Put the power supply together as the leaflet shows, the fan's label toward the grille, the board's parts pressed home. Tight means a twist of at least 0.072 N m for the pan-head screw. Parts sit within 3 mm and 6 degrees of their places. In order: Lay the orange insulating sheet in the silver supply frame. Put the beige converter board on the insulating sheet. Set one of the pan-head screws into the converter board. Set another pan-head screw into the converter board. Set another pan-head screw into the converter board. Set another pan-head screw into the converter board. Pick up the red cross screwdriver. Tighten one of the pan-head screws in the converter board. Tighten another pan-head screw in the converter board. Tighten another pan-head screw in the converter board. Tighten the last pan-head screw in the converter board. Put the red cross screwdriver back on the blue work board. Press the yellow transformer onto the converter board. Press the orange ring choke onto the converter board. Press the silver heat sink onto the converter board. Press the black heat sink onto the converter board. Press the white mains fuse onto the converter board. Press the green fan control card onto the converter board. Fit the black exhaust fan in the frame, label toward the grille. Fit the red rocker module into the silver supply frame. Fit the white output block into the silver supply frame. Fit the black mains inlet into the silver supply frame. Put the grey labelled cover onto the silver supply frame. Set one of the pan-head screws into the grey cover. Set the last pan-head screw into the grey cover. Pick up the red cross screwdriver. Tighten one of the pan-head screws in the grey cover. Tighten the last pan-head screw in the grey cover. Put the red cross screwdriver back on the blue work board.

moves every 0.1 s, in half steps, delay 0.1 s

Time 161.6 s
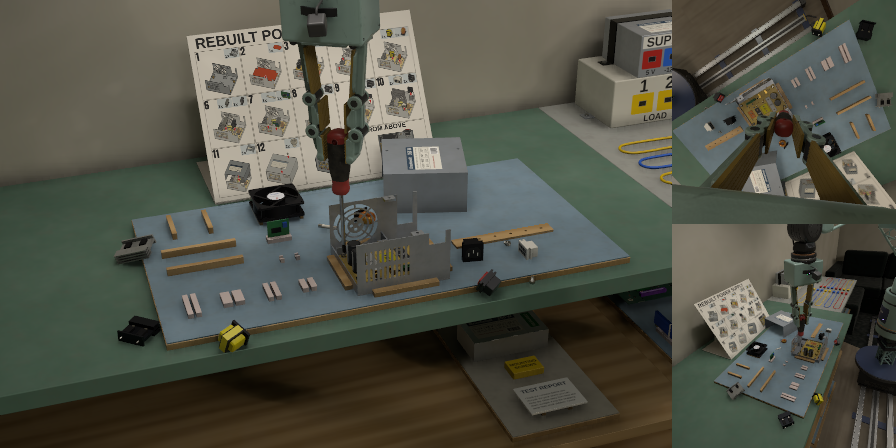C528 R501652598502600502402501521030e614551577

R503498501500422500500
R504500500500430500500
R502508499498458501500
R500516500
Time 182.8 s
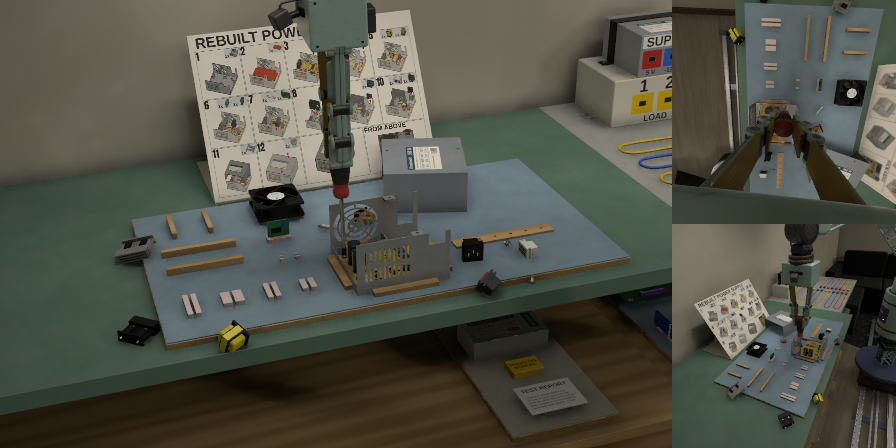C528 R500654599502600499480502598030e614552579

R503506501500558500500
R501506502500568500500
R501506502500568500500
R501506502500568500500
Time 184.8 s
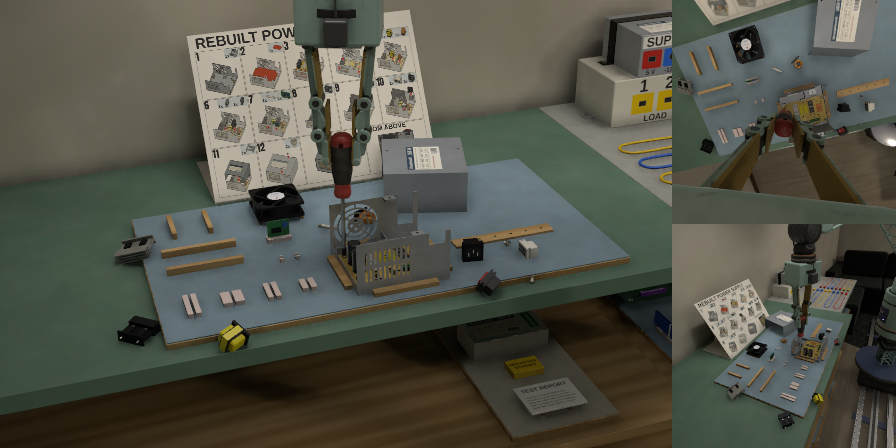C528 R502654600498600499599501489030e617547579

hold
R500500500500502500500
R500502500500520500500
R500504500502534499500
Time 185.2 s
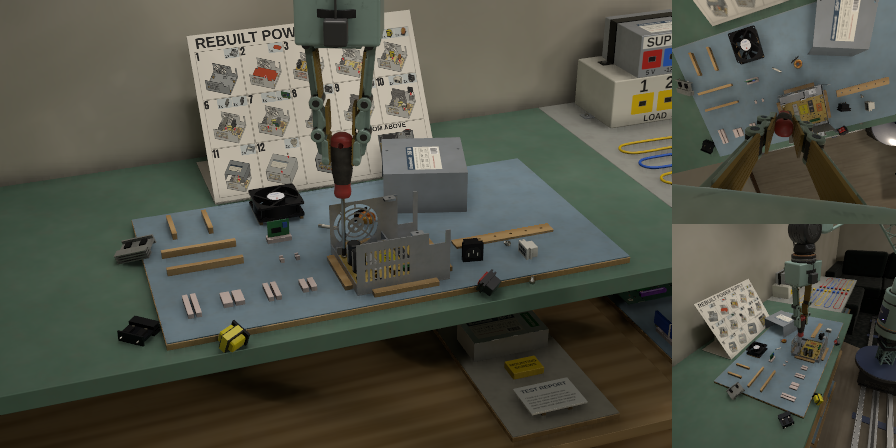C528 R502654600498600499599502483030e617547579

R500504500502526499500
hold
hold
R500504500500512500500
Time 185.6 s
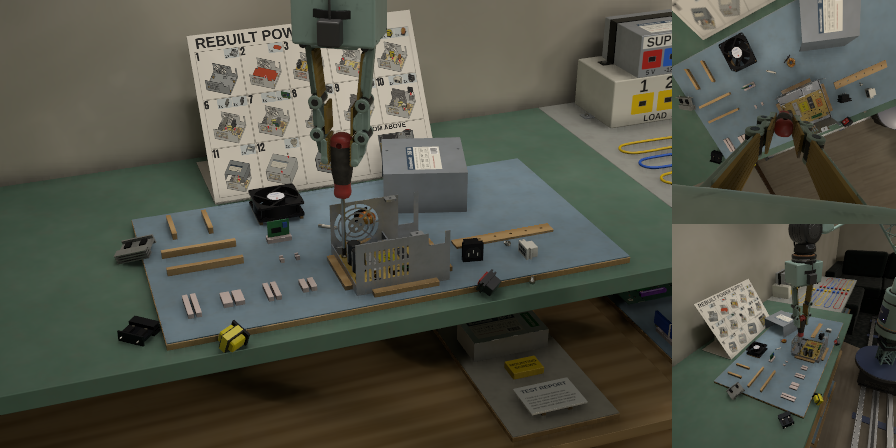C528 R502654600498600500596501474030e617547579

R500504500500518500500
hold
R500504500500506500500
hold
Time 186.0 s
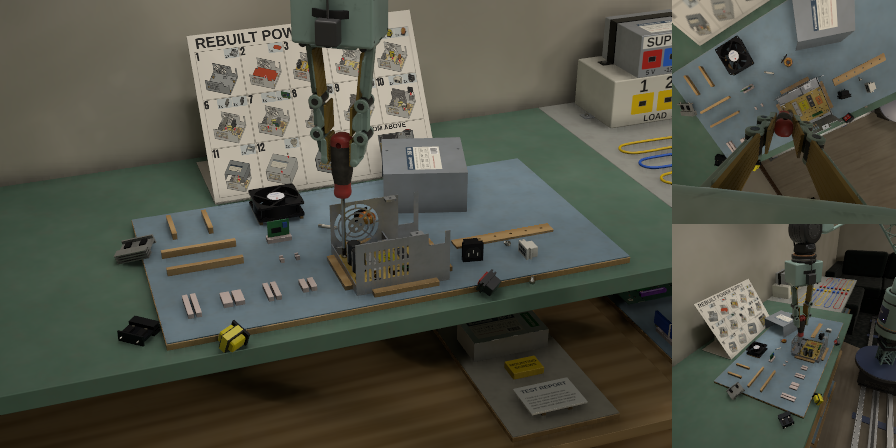C528 R502654600498600500594501467030e617547579

hold
R498504501500502500500
R498504501500498500500
R500502500500494500500
R500500500501492502500
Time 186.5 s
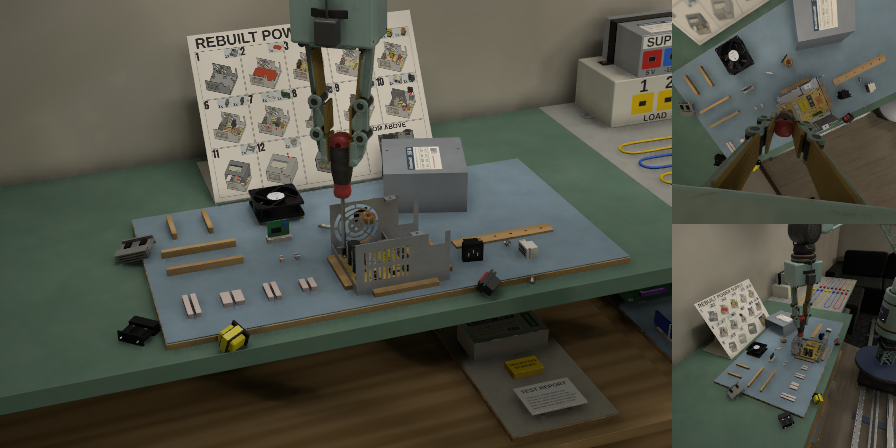C528 R502654600499600499595501469030e617547579

R500492500
R500480500500496500500
R500456500500486500500
R501438497500472500500
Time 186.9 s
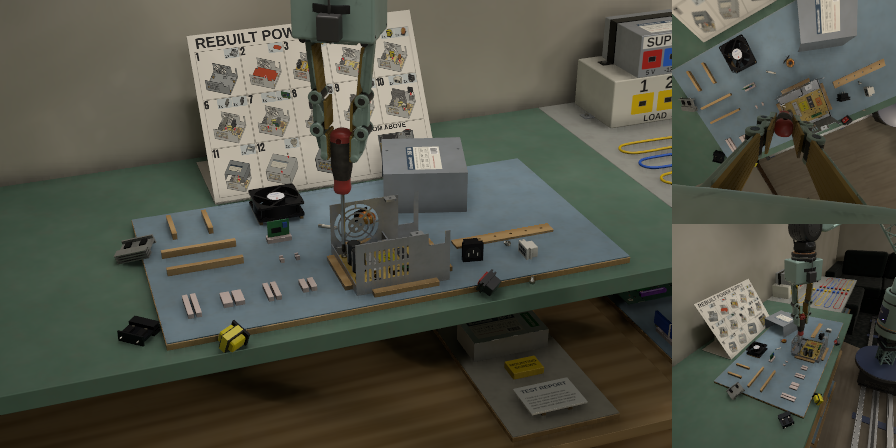C528 R502649600498600500597502476030e618546578

R502438495500456500500
R501450493500444500500
R502462492500440500500
R502468492500438500500
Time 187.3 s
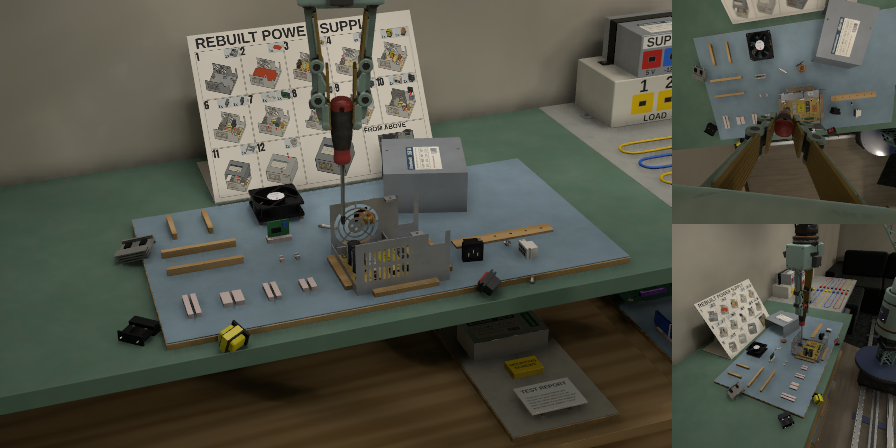C528 R502637598498600499599502515030e620543578

R502474492500438500500
R504478491501438497500
R503482489501438497500
R503486489500438500500
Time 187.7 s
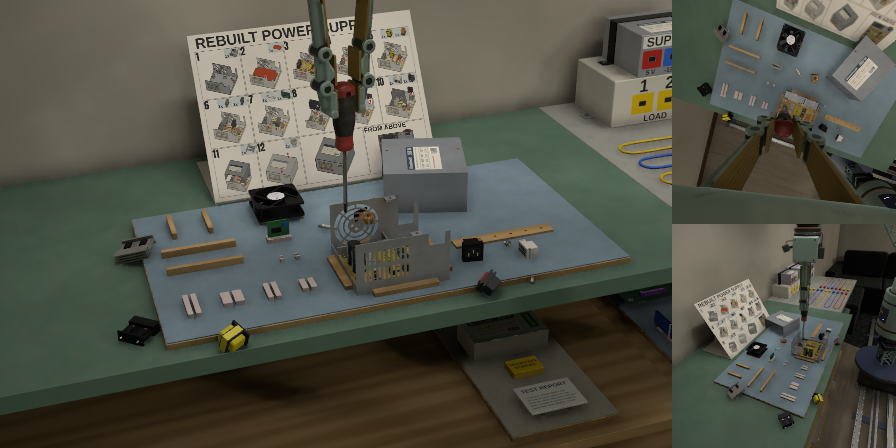C528 R503632596499600499581501559030e620543577

R503490489500438500500
R503492489500440500500
R503496489500440500500
R504496491500438500500
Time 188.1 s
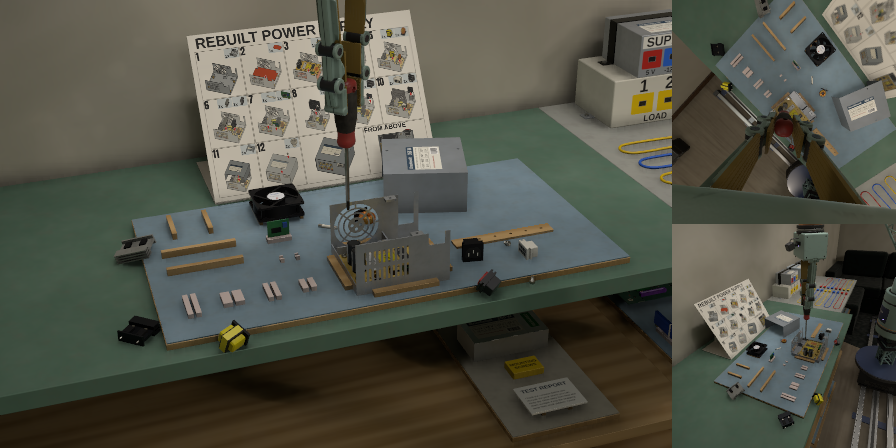C528 R504631594500600499545502589030e620542575

R504498491500438500500
R503500489499438498500
R505502488499438498500
R503502489500438500500
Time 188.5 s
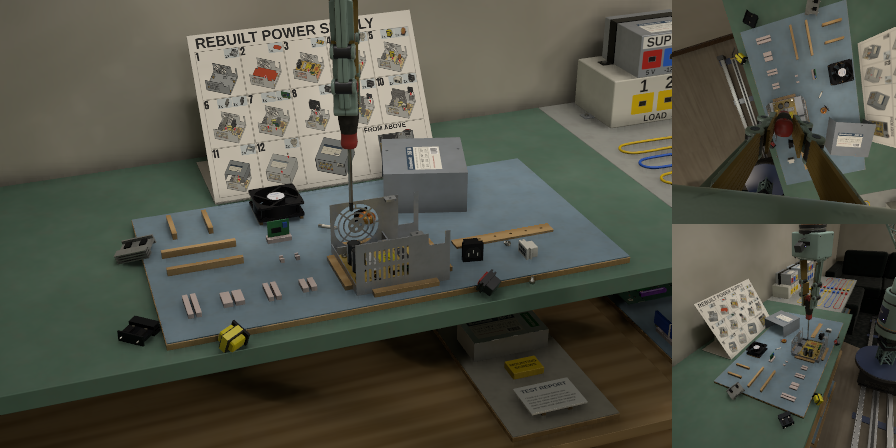C528 R504631591501600498498502600030e620542574

R503502489500438500500
R503504489500438500500
R505508488500440500500
R505508488500440500500
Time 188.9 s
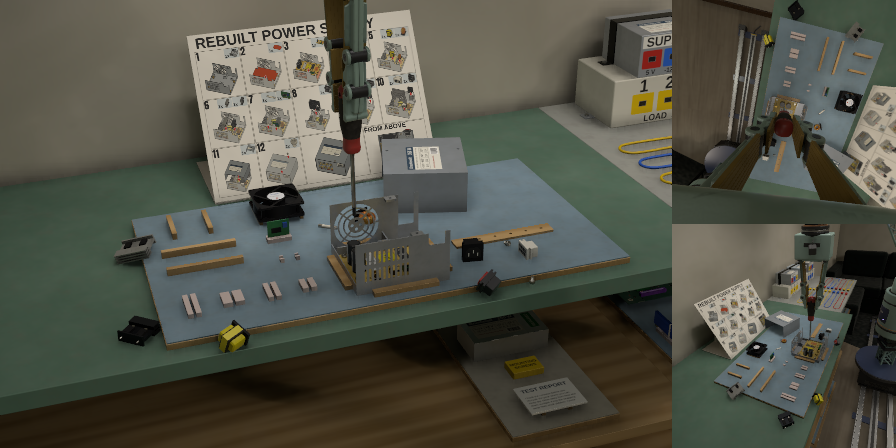C528 R505632589501600499453502588030e621541573

R504510486500438500500
R502510487500438500500
R503510489500438500500
R503512489500438500500
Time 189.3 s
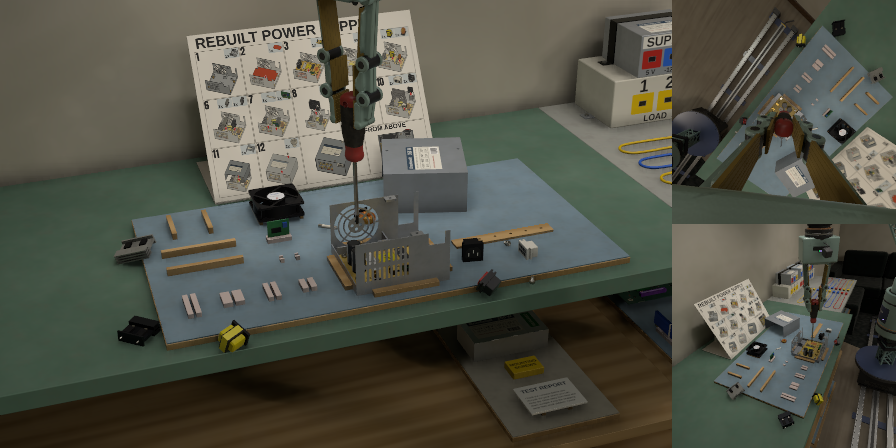C528 R506634586502600500417502556030e621540571

R503514489500438500500
R503512489500438500500
R503512489500438500500
R503514489500438500500
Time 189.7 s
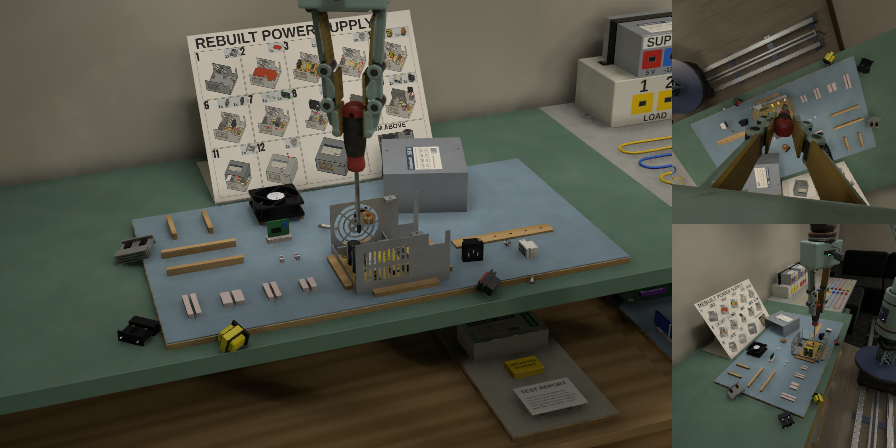C528 R507637584502600501401502512030e622539569

R504516491500438500500
R504516491498438501500
R503516489498440501500
R503516489500438500500
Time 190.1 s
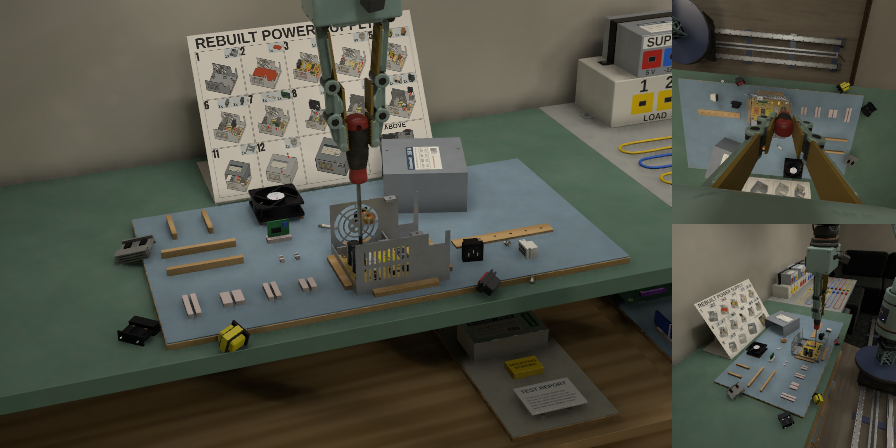C528 R507641582501600501406501465030e622538568

R501518490501438502500
R502520492501438502500
R503518494500440500500
R502520495500446500500
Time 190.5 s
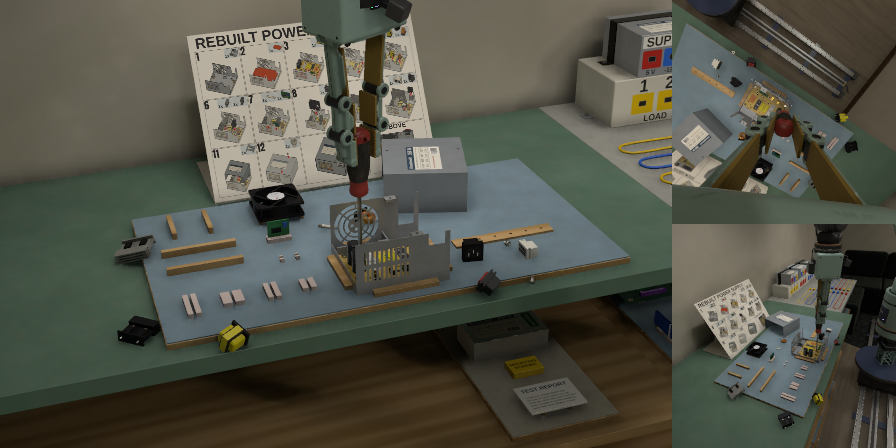C528 R508645580500600502433501425030e623537567

R501520497500464500500
R502518499500484500500
R502512499500494500500
hold
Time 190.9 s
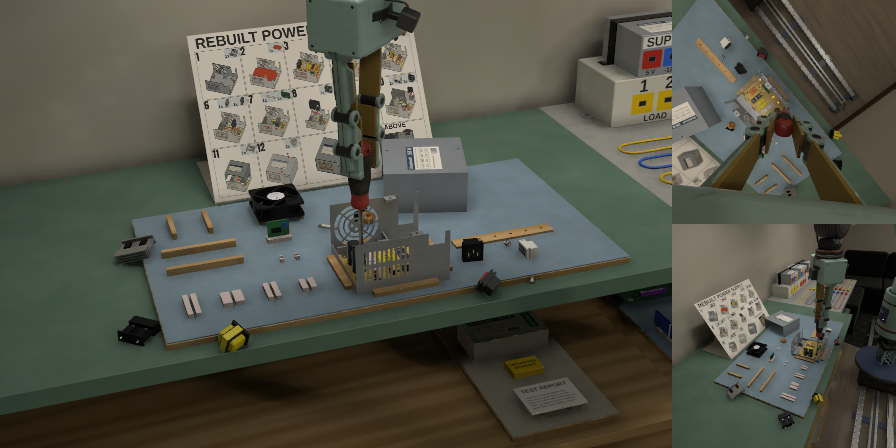C528 R508649579500600502448502415030e623537566

hold
hold
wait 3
R494506506
R489512509500498500500
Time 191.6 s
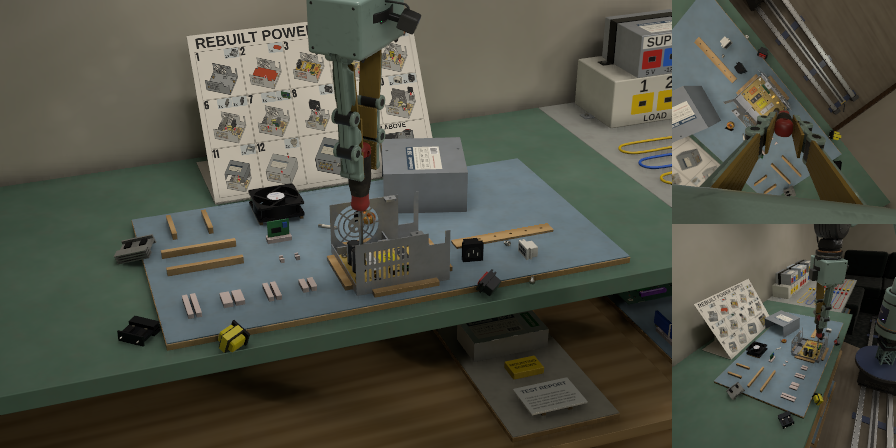C528 R508649580500600502448502415030e622538567

R491514505
R498510501
R500506500
R500506500
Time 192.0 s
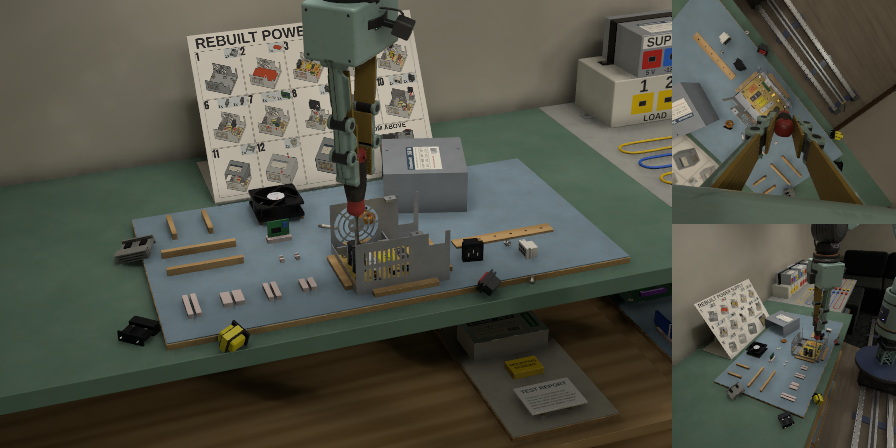C528 R507652580500600502448501414030e621540567

R502504499
R500504500
R500504500
R500506500500506500500
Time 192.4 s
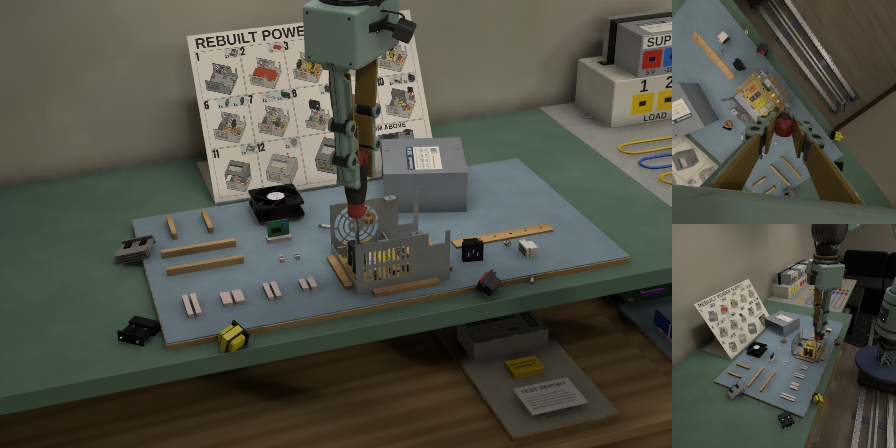C528 R507653580500600501448501414030e621540567

R500506500500534500500
R498506501500564500500
R497506499500576500500
R497506499500580500500
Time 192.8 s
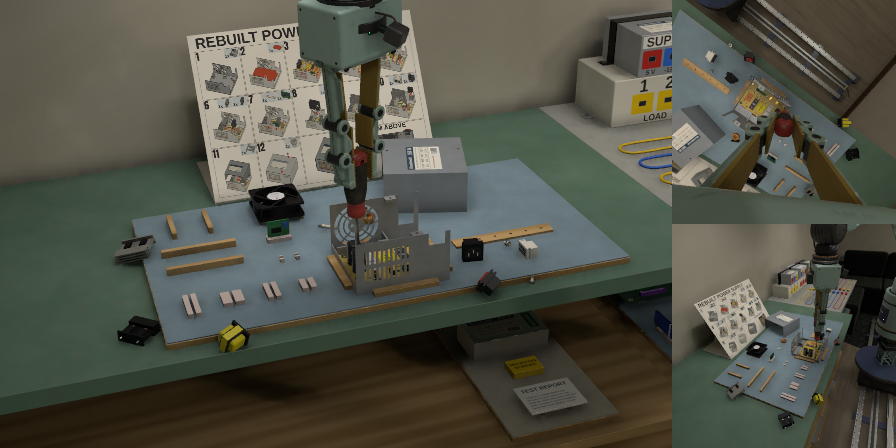C528 R506653580501600501419501441030e620541567

R497506499500582500500
R498506501500584500500
R498506501500582500500
R498506501500582500500
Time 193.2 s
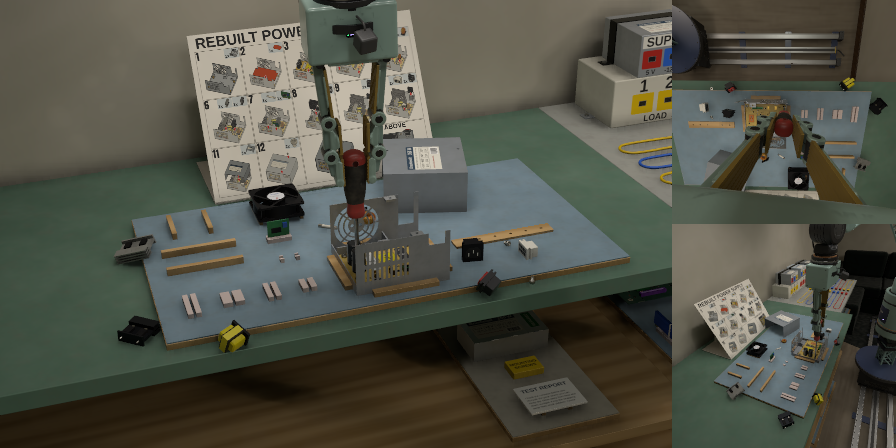C528 R506653580502600500400502500030e619542568

R498504501500582500500
R498504501501582502500
R498504501501582502500
R498504501500582500500
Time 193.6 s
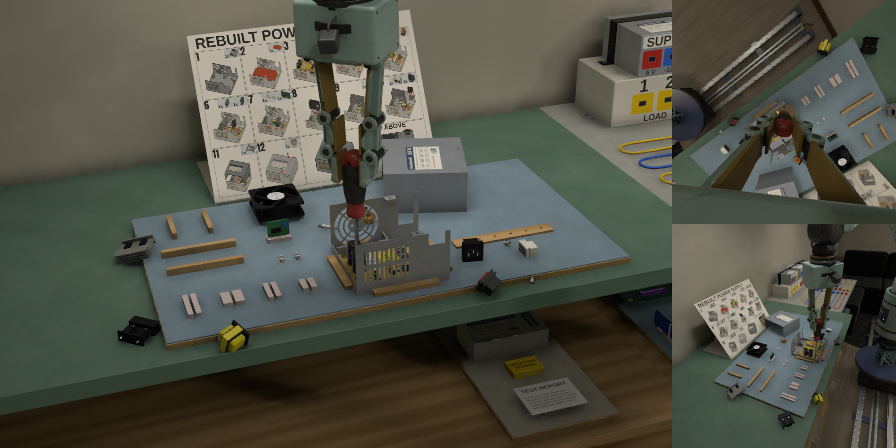C528 R506653581502600499419502558030e619543568

R498504501500584500500
R498504501501582502500
R498504501503582501500
R498504501500582500500
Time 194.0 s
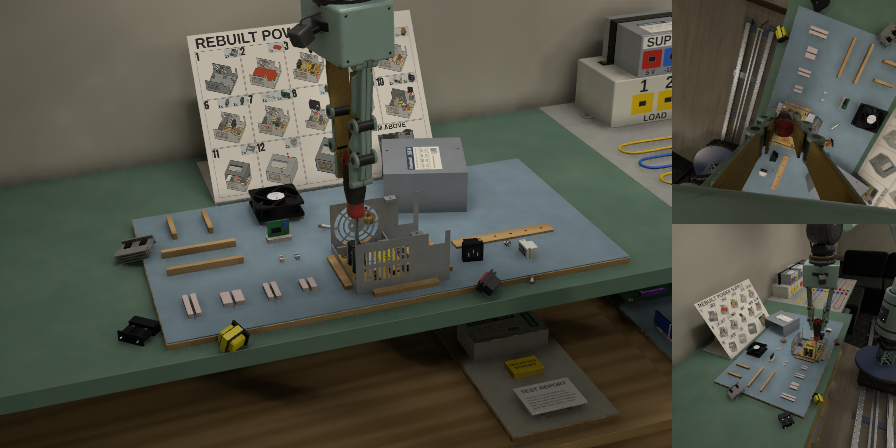C528 R506653581501600499468502595030e619543569

R501504502501582502500
R501504502501582502500
R501504502501582502500
R499504503500582500500
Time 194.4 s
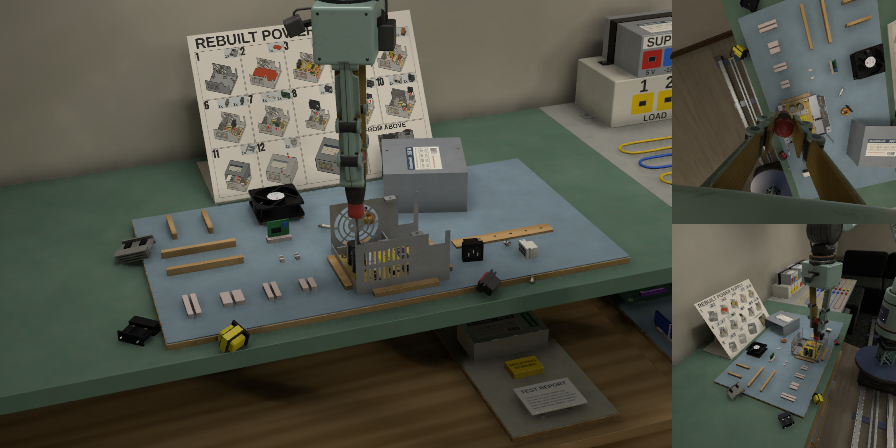C528 R506653582501600498530502595030e620542569

R501504502501582502500
R500504500501582502500
R502504499501580502500
R500504500501578502500
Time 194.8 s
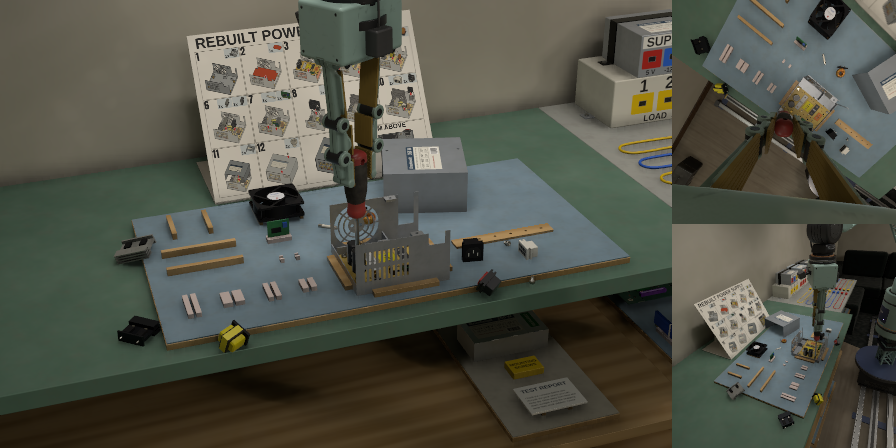C528 R506653582499600498580501560030e621540569

R500504500500578500500
R500504500500580500500
R502504499501580502500
R502504499501578502500
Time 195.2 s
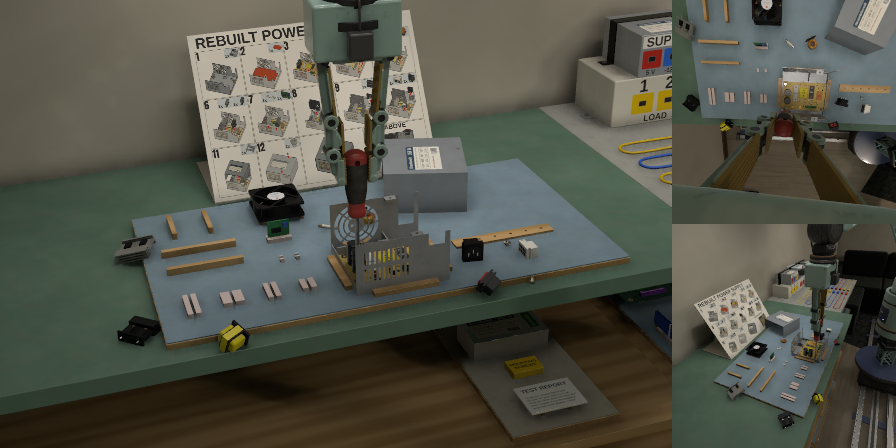C528 R507653582499600499600501504030e621540569

R502504499501578502500
R499504498500580500500
R501504497503580501500
R499504498503578501500
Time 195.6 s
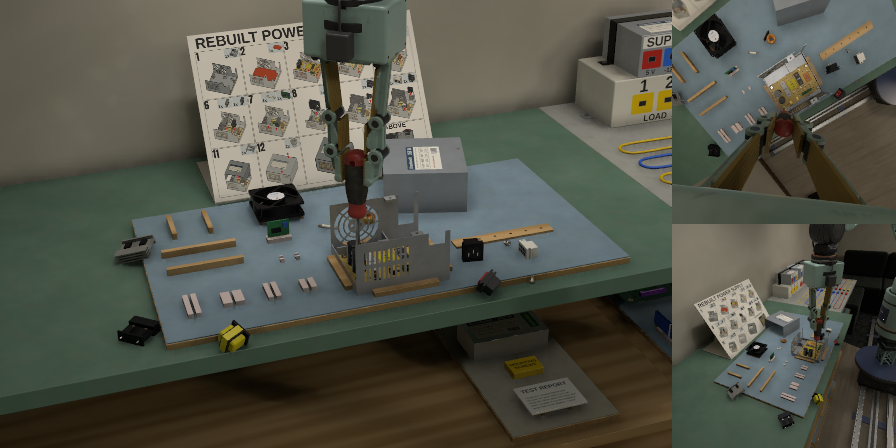C528 R507653581499600500585501447030e621539568

R501504497501578502500
R499504498500580500500
R499498498501560502500
R499492498
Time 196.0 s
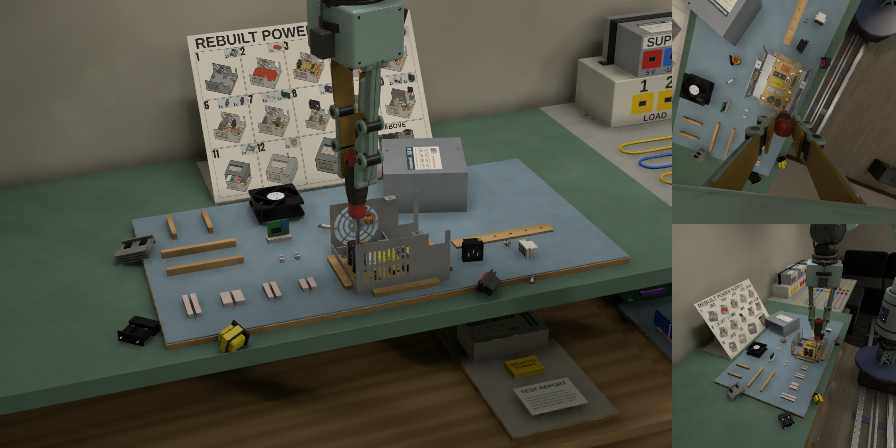C528 R507653581499600500545501411030e621539568

R500488500501484502500
R499490503500448500500
R501496502500428500500
R500500500500440500500
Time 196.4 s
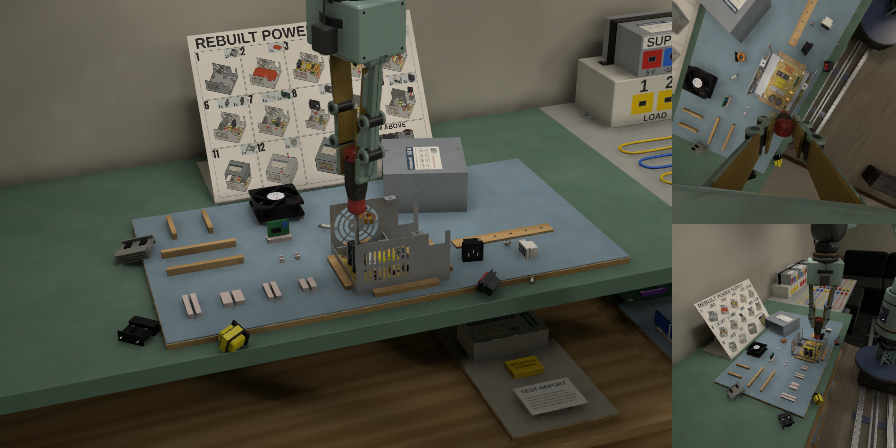C528 R507651581499600500570501429030e622538568

R500498500500462500500
R498500501500472500500
R500500500500474500500
R500500500500474500500
